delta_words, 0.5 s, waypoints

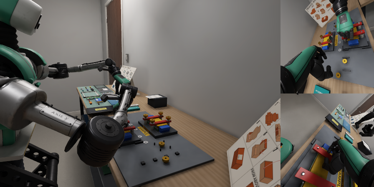R -108 347 790, -1 100 2, -43 -2 90, 7, tips 18 31 106, 18 62 108, 6 45 63, -10 43 56, -22 41 51. L -106 254 985, 1 100 -1, -81 2 58, 15, tips 18 -26 107, 17 -67 108, 6 -44 74, -10 -40 66, -21 -39 59. Base. Camera 400, 0 23 97, 100 -1 0

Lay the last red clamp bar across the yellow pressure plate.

R down 4 close 3t500501500i500498500m500500500r500499500l500500500 L right 0 close 1t500499501i500500500m500500499r500500500l500500500 B500500500
